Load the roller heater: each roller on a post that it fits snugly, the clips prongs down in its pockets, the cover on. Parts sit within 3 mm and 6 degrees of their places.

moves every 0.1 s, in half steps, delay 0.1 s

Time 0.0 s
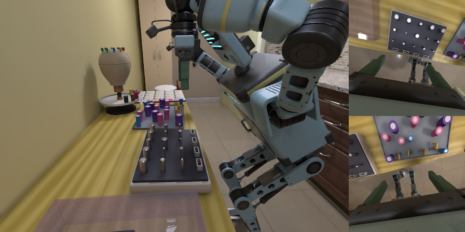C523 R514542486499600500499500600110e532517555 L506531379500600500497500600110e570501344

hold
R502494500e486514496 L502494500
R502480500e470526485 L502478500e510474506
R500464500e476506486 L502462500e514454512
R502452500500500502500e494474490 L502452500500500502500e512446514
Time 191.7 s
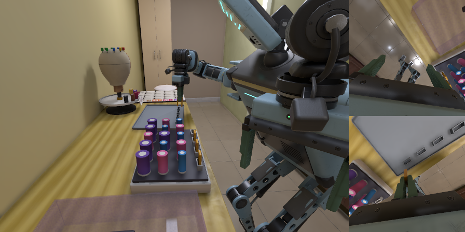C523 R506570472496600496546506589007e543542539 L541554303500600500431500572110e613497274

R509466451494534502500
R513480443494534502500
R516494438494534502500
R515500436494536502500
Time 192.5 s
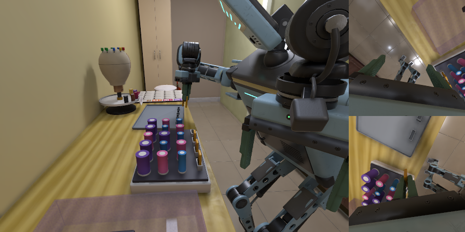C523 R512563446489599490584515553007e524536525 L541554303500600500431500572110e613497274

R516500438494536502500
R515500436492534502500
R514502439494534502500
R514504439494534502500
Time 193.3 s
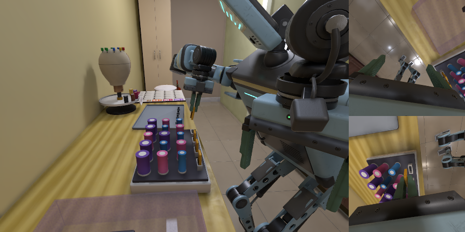C523 R518569419480598490598520503007e507529499 L541554303500600500431500572110e613497274

R503548489
R499530498
R501512502
R501504502
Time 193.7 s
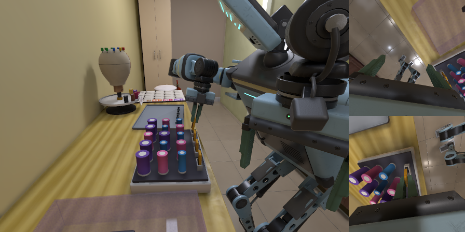C523 R518578417480597490598520498007e504533495 L541554303500600500431500572110e613497274

hold
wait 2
R499502498
R501506497
R501510497
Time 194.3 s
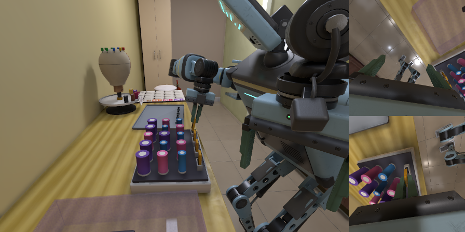C523 R518578417480597490598520498007e504534495 L541554303500600500431500572110e613497274

R500510500
R501508502498500501500
R504506505
R505504509500500500500
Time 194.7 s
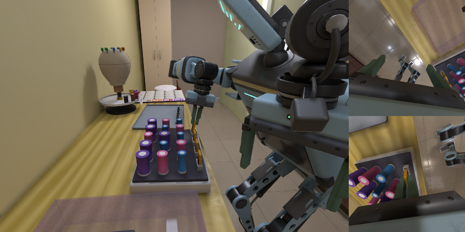C523 R519580417480597489598520498007e504535495 L541554303500600500431500572110e613497274

R504504505503500495500
R501506504506500487500
R499508503510500484500
R498510501510500484500
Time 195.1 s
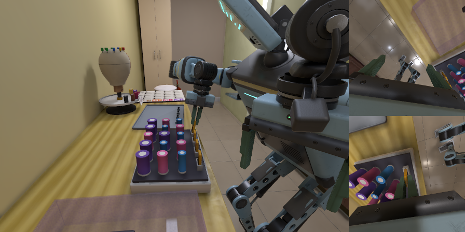C523 R518581417482598489598518498007e504536496 L541554302500600500431500572110e613497274

R498512501510500484500
R498510501508500487500
R498508501506500487500
R498510501507500489500
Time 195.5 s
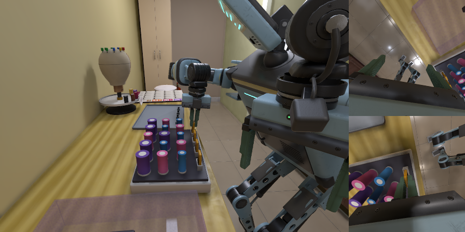C523 R518582417492600495600508499007e503537494 L541554303500600500431500572110e613497274

R500512500506500492500
R500512500
R500508500501500497500
R500506500501500497500
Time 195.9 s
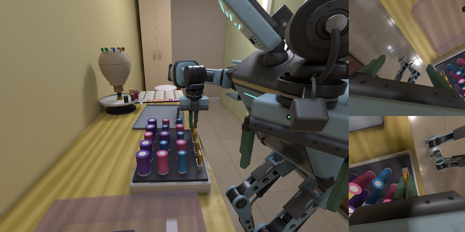C523 R517584416498600498600502499007e503539492 L541554303500600500431500572110e613497274

hold
hold
R500500500
hold
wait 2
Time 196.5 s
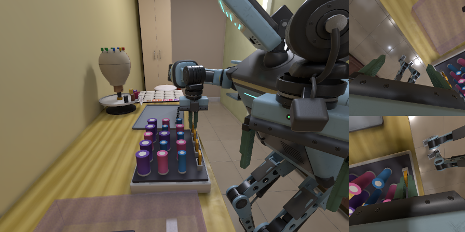C523 R517584416499600499600501499007e503539492 L541554303500600500431500572110e613497274

R500500500500500500511
hold
hold
hold
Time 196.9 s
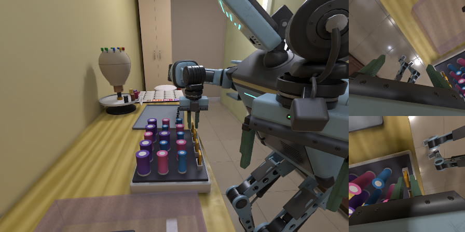C523 R517584416499600499600501499018e503539492 L541554303500600500431500572110e613497274

R500498500
R500480500
R500456500
R499426503
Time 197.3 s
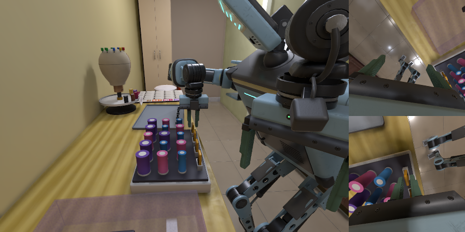C523 R517581416499600499600501499018e503538492 L541554303500600500431500572110e613497274

R498408507500496500500
R493420517500484500500
R488446527502472499500e516464522
R486464534502466499500e522464535
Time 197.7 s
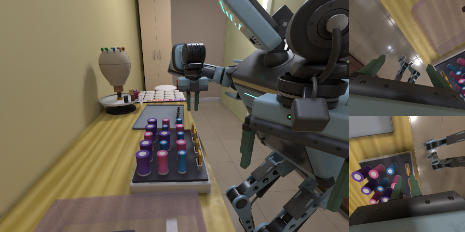C523 R516564419499600499600501508018e504530492 L541554302500600500431500572110e613497274

R484476536500464500540e520482538
R485484538500464500540e521490539
R484488541500464500540e524490541
R484492541500464500528
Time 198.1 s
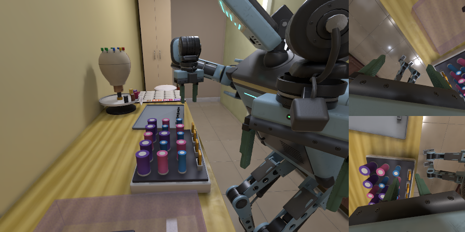C523 R513559427500600499594501534049e509525501 L541554303500600500431500572110e613497274

R484494541500464500500
R482496542502464499500e517512532
R482494542503464501500e524496536
R484494541501464502500e526496536
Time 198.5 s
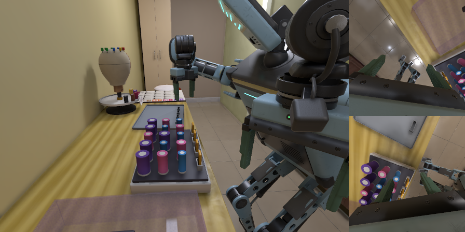C523 R509558437500600499581500559070e513527509 L541554303500600500431500572110e613497274

R484494541500462500500e524504534
R484496541500462500500e519510526
R484494541500464500500
R482494542500464500500
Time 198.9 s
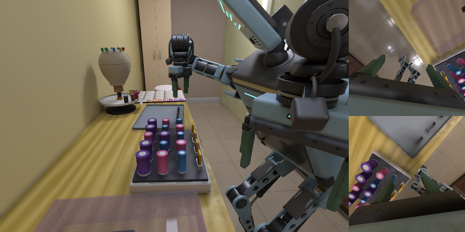C523 R505556446500600499560501580070e518527517 L541554303500600500431500572110e613497274

R482494542502464499500
R484494541502464499500e522500524
R484494543500464500500e527496525
R482494543501470502500e525504526
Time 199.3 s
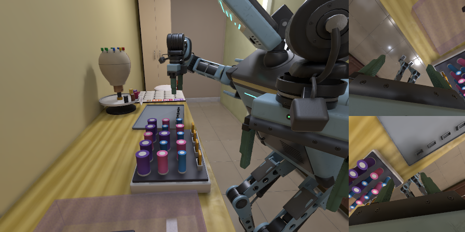C523 R501555455500600500536500593070e523529522 L541554303500600500431500572110e613497274

R484496541501480502500e521506521
R490496526500490500500
hold
hold
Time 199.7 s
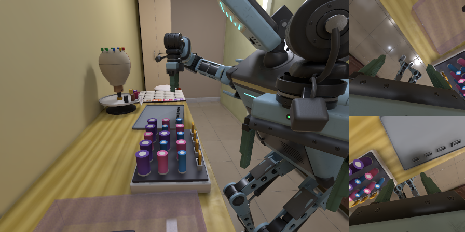C523 R499554463500600500524500597070e528530527 L541554303500600500431500572110e613497274

hold
hold
B502497492
B505490478
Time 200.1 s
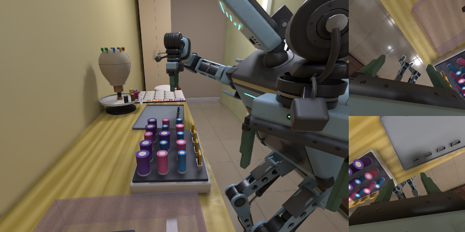C523 R499554463500600500524500597070e527530527 L541554303500600500431500573110e613497274

R497502503 B509483463
B512477450
B514473440
B515471434
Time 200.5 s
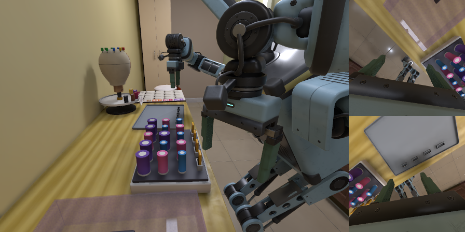C523 R500554484500600500536500593070e535530541 L522554320500600500441500581110e593497281

B515470433
B514472436
B512475444
B510480455
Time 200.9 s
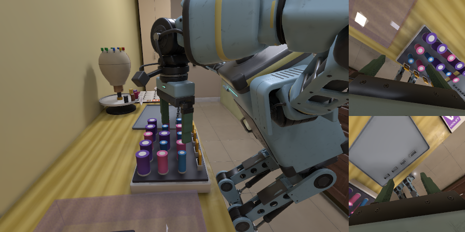C523 R508554518500600500554500584070e554530566 L496554353500600500458500591110e559497300

B507487469
B503494485
hold
hold
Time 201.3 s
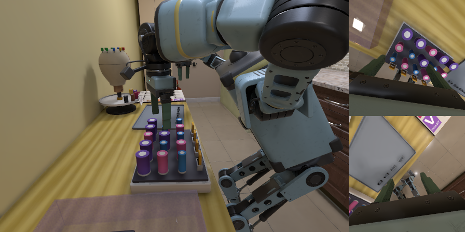C523 R514554530500600500561500579070e566530577 L489554367500600500466500594110e543497312

hold
hold
hold
hold
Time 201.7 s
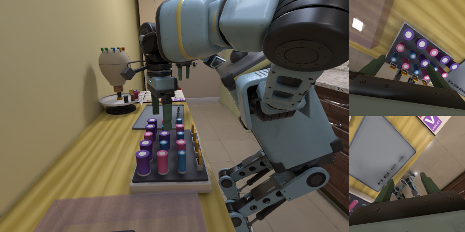C523 R514554529500600500561500580070e566530577 L489554366500600500466500594110e544497311

hold
E503499
E517498
E541495
E571492
E600489
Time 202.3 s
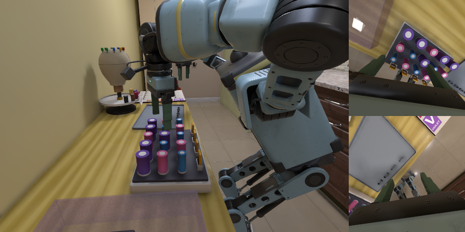C523 R514554529500600500561500580070e566530577 L489554366500600500466500594110e544497311

E625487
E644485
E657484
E662483
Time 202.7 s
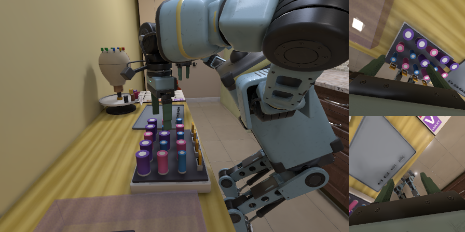C523 R514554529500600500561500580070e566530577 L489554366500600500466500594110e544497311

E660483
E649484
E631486
E608488
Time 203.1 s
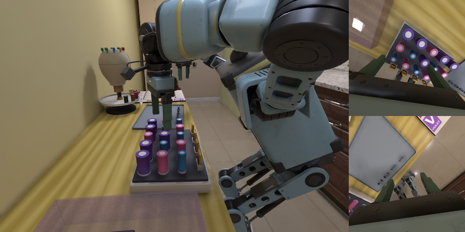C523 R514554529500600500561500580070e566530577 L489554366500600500466500594110e544497311

E579491
E547495
hold
hold
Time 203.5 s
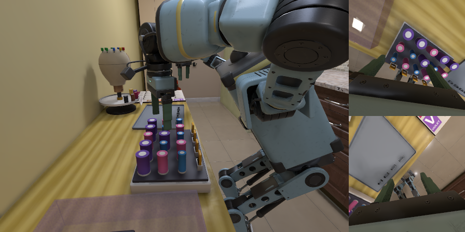C523 R514554529500600500561500580070e566530577 L489554366500600500466500594110e544497311

hold
hold
hold
hold
L494502477500500500460
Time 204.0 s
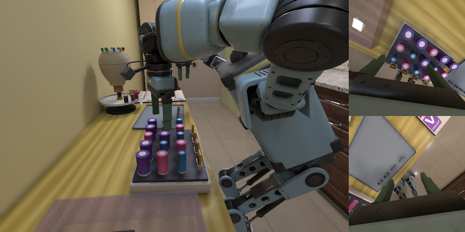C523 R514554529500600500561500580070e566530577 L489554366500600500466500594110e544497311

L489502452500502500460
L481504426500506500460
L476504408500510500460
L475506403500512500460
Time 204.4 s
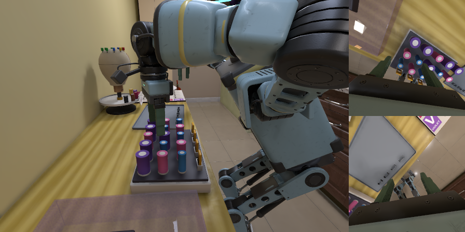C523 R514554529500600500561500580070e566530577 L486555353500600500469500595074e546503307

L474506401498512501472
L473506400497512499500
L475504399497512499500
L475506399500512500500
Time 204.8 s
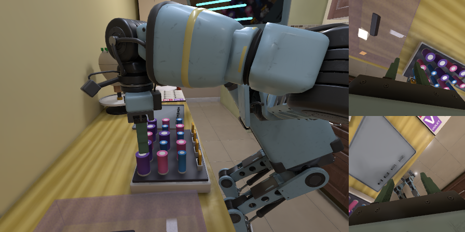C523 R514554529500600500561500580070e566530577 L480556331500600500477500597039e549513300

L473506400500514500500
L473510400498514501500
L475520403497512499500
L477542416497510499500
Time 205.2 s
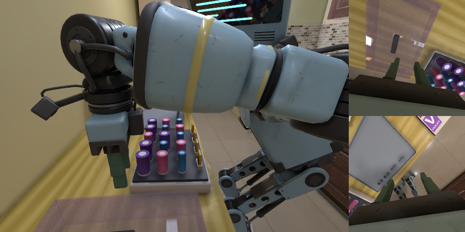C523 R514554529500600500561500580070e566530577 L475559310500600501487499599039e550519298

L482560435498508501500
L490560461498506501500
L496548483
L498528497
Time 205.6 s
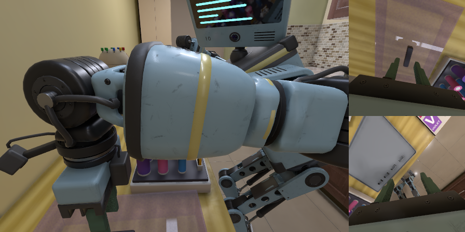C523 R514554529500600500561500580070e566530577 L472571297501600500493500600039e548524297

L498512501
hold
L500502500
hold
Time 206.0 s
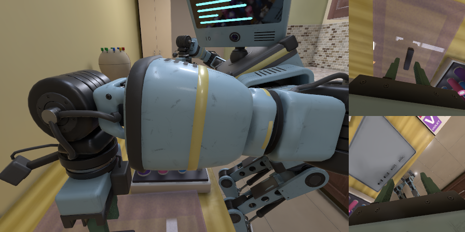C523 R514554529500600500561500580070e566530577 L472573298500600500493500600039e548526296

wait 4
L501498502
hold
hold
hold
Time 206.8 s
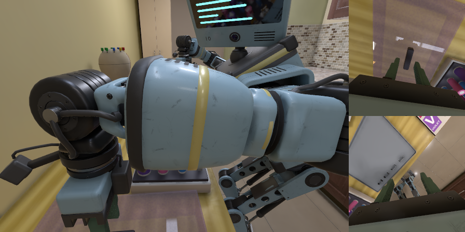C523 R514554529500600500561500580070e566530577 L472573298500600500493500600039e549526296

L501516504
L503532508
L504540507
L501540502
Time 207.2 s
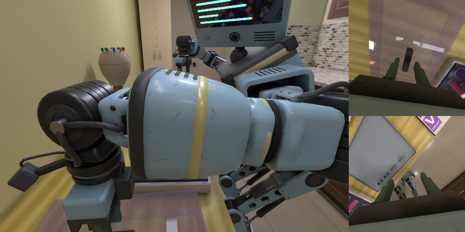C523 R514554529500600500561500580070e566530577 L473578299500600500493500600039e549528295

L500532500
L500520500
L500510500
hold
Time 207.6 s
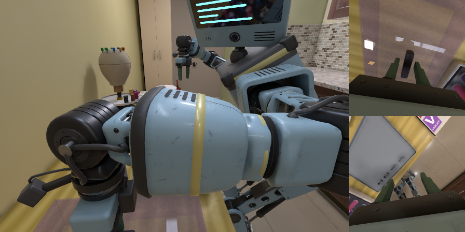C523 R514554529500600500561500580070e566530577 L473584299500600500493500600039e549531295

hold
L500500500500498500473
hold
hold
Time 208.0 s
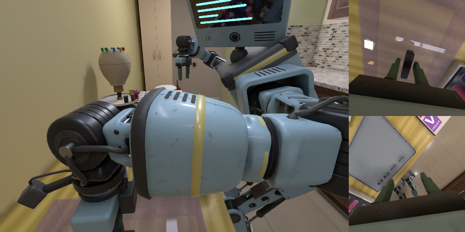C523 R514554529500600500561500580070e566530577 L473584299500600500492500600027e549532295

hold
L500498500
L500486500
L500468500500500500493
L498440501500500500504
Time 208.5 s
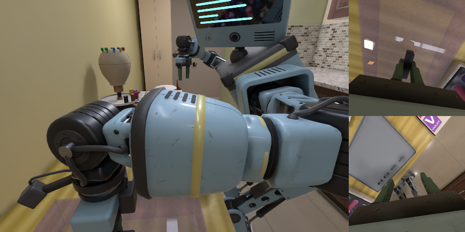C523 R514554529500600500561500580070e566530577 L473583299501600500492500600018e549531295

L499418503
L499400503
L502396503
L504402517
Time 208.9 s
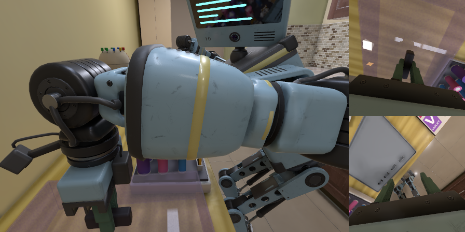C523 R514554529500600500561500580070e566530577 L473567299501600500492500600018e548523297

L508418533499504503500
L514450556498516501500
L519484571500526500500
L518498570502532499500
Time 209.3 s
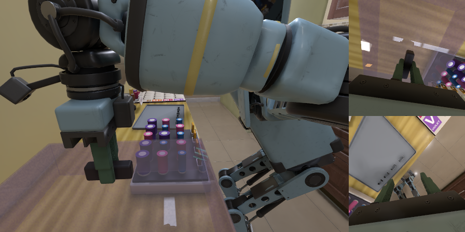C523 R514554529500600500561500580070e566530577 L474550306500600499497501600018e549514300

L517500564502536499500
L514498560500536500500
L514498560500534500500
L514498560500534500500
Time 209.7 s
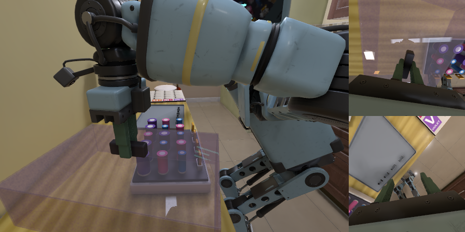C523 R514554529500600500561500580070e566530577 L478550321500600500524500597018e549514300

L516498559500536500500
L516498559502536499500
L516498559502534499500
L514498560500534500500
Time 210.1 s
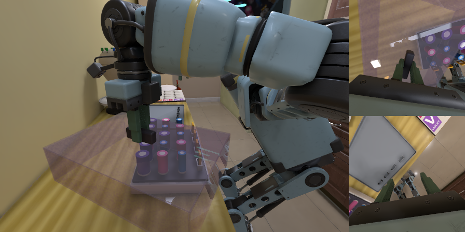C523 R514554529500600500561500580070e566530577 L481550334500600500549500587018e548512301

L513498559500536500500
L515498558500536500500
L516498559500534500500
L516498559500534500500e484484516
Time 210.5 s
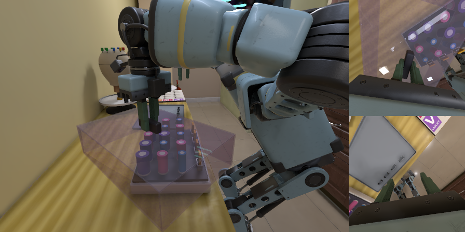C523 R514554529500600500561500580070e566530577 L484550347500600500571500570018e546508304

L516496559500534500500
L516498559502534499500
L513498559500536500500
L513498559500536500500
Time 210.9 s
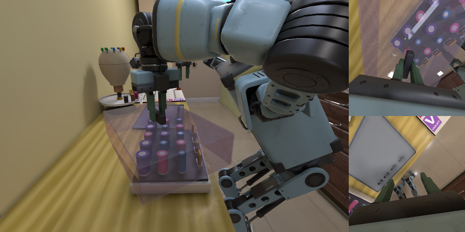C523 R514554529500600500561500580070e566530577 L488550361500600500588500548018e543503308

L516498559500534500500
L516498559500534500500
L517498561500534500500
L517496564500532500500
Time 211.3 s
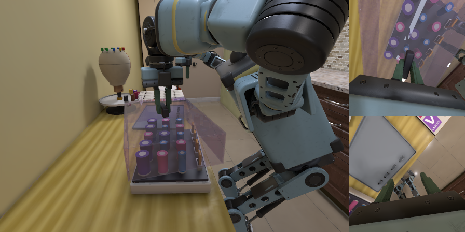C523 R514554529500600500561500580070e566530577 L491550374500600500597500522018e539498314

L516498566502528499500
L515500558500518500500
L511502541500508500500
L506502523
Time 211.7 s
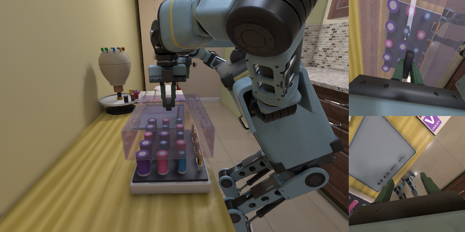C523 R514554529500600500561500580070e566530577 L494550388500600499600500502018e534492322

L502504506
hold
hold
hold
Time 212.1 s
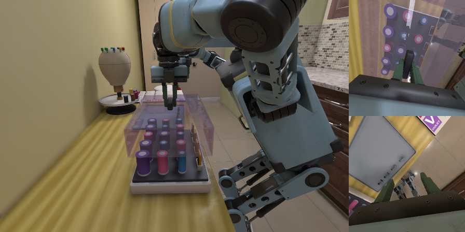C523 R514554529500600500561500580070e566530577 L495551391500600500600500501018e533491324

L498506494
L496516491
L497532492500498500500
L499544496
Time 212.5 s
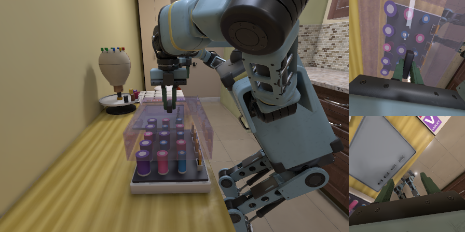C523 R514554529500600500561500580070e566530577 L495554389500600500600500501018e532492323

L500552500
L500552500
L500542500
L500532500
